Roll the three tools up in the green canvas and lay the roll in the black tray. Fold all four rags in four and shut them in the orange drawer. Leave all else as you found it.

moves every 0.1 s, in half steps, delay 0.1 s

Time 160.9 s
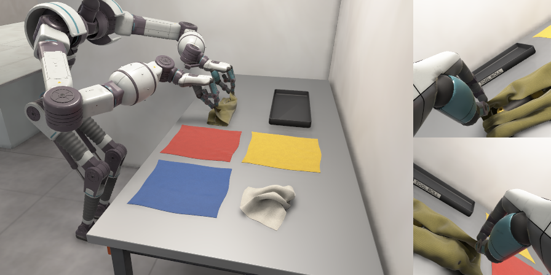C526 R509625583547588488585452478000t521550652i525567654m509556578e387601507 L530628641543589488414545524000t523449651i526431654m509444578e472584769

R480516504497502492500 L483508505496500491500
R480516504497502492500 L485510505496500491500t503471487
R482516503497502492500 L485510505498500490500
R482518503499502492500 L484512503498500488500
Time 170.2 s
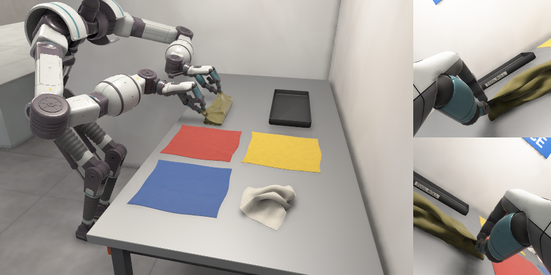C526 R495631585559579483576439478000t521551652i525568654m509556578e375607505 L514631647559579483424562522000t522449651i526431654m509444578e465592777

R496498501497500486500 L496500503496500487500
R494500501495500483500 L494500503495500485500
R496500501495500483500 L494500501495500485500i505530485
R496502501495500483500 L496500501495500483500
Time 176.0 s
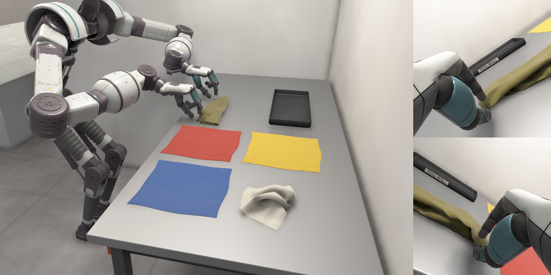C526 R489635586546588487585453476007t521538653i524577655m508554593e374605504 L508635649545588487415547524007t521461653i524422655m508446593e465590778

R490482502500500502500t500499500 L492482503i500499500e503484506
R498482500501500508500 L498482500501500508500
R506482501503500516500 L504482497505500515500
R511482502506500519500 L507480495506500519500
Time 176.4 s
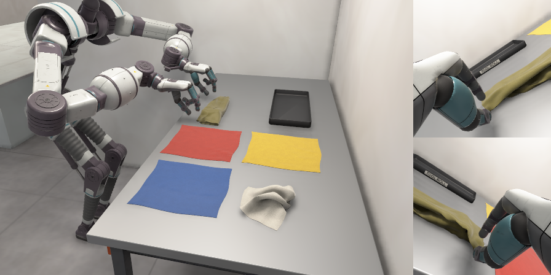C526 R487631586544589488586454476009t521537653i523579655m508554593e375603503 L506632650544589488414545524009t521463653i523421655m508446593e465587779

R513480502506500519500 L508480490506500519500
R517478503506500519500 L510478488506500519500
R519478505506500519500 L512478486506500519500
R523478506506500519500e542480509 L516476485505500517500
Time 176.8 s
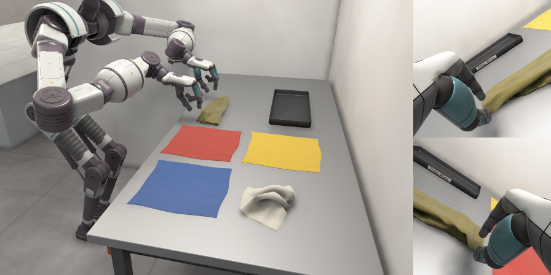C526 R489628587531595491591467474009t521537653i523579655m508554593e381600504 L507628649531595491409532526009t521463653i523421655m508446593e468582776

R525478504505500517500e542478509 L518476485505502517500
R529476505505500517500 L519476480506502519500e521470472
R529478505505500517500 L521478480505500517500e521472472
R523484502502500512500 L514484485502500512500
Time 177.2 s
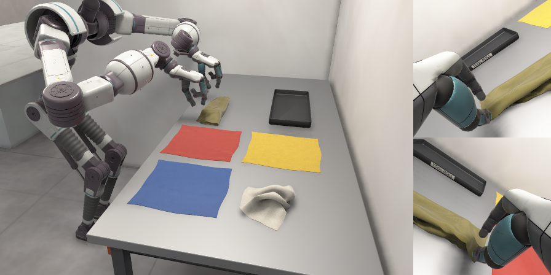C526 R494624588519598495594481473009t521537653i523579655m508554593e390596506 L510624646518598495406519527009t521463653i523421655m508446593e472577772

L505494495
L500498502500500500500
hold
R500498502t500501500i500499500 L500500498t500499500i500501500
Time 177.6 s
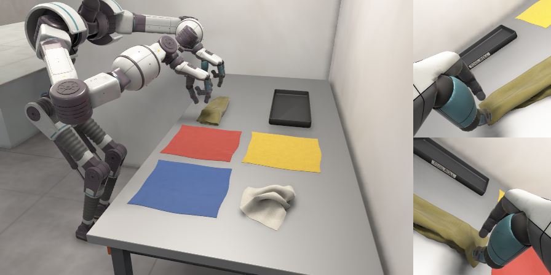C526 R496622588513599496595486473009t521537653i523579655m508554593e394595508 L512622644513599496405514527009t521463653i523421655m508446593e474575769

R509500506499494496500 L507504484499506496500
R517502513501488494500t500502500i500498500 L513508471497510494500t500497500i500502500
R519504515501486492500t500503499i500497499 L516510465497514492500t500496499i500503499
R519504515499486492500t501507498i501493498m500500497 L516508465497514492500t500498500i500501500
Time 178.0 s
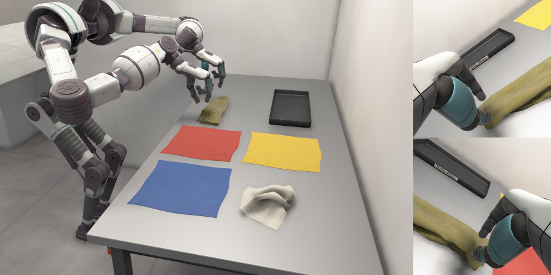C526 R498622590516599496596484477008t521538653i523578655m508554593e394595508 L513622641515599495406516531008t521462653i524422655m508446593e475576768

R517504513499486492500t501500500i500500501m501500500 L515508469497514492500t500497499i500502499
R517504513501484492500t501505499i501495499m500500499 L513510471495514493500t501493498i501507498m500500498
R514506512500484490500t500497501i500502501m500500502 L512510475495516493500t500498500i500502500m500500501
R514506510500486490500t499501501i500498500 L510510478495516493500t500497500i500502500m501500500e498504500
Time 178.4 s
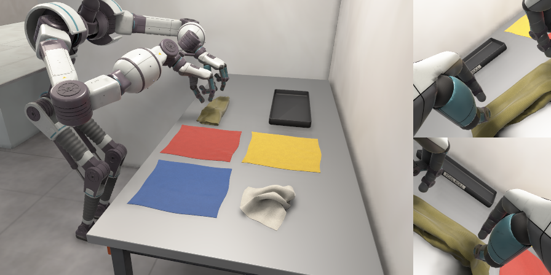C526 R502622593521598497597479487002t522542652i524575655m509554592e393596508 L517624634519598491411521540001t522458652i524426654m508446592e475578765

R509506506501486492500t499502499i500497499m500499500 L507510482496514491500t501488497i502511497m500500497
R507506505501486492500t501513496i502487496m500500496 L506512487494514491500t500501501i500499501m500499500
R505508503501486492500t500501501i500499501m500501500 L504512491495514493500t500502501i500497501
R502510502501486492500t500501500i500501500m500500501 L503512495495514495500t499502501i499498501m500500498
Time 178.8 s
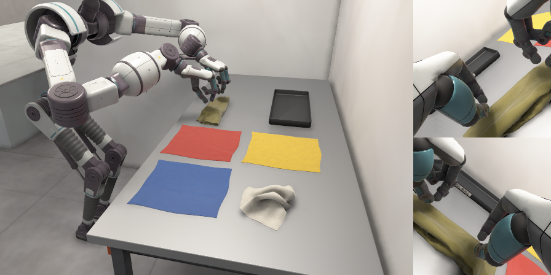C526 R504624594527596500596473497000t522546651i525568653m508554592e391597507 L518626630524596486417528548000t522451651i525432653m508446590e475579766

R502510502t500504499i500497499m500500496 L502512498497510496500t499501501i499499501m500500501
R500512500t500499501i500502501m500500501 L500516498t500498500i500501500
R500516500t501505499i501495499m500500501 L500518498t501491497i501508497m500500499
R500520500t501513496i502487495m500500498 L502522500t500501500i500501500m500500501
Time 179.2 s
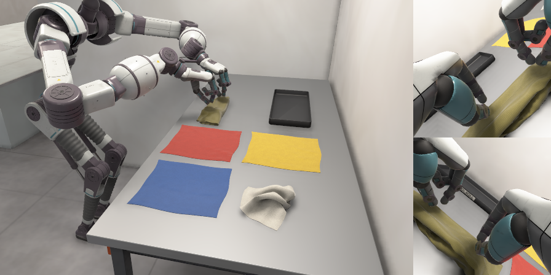C526 R505626595531595501595469503000t522548652i525568653m509554589e388598506 L519629629525595483421530554000t521454653i524428655m508446592e473581768

R500520500t499497501i499503501m500500501 L500520500i500498501
R500518500t499495502m500500502e496502499 L500516500
R500514500 L500512500
R500510500 L500510500
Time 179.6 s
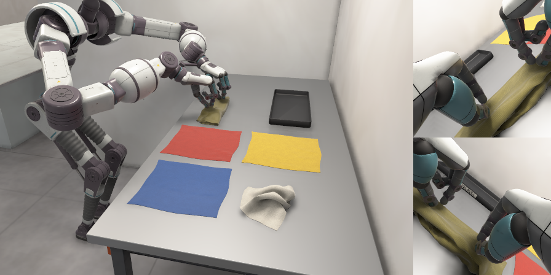C526 R505630595530595502595470503000t521547653i524569654m508554592e387600506 L519633629525595483421530553000t521454653i525429655m508446593e473584768

hold
hold
hold
Rt501499500
hold
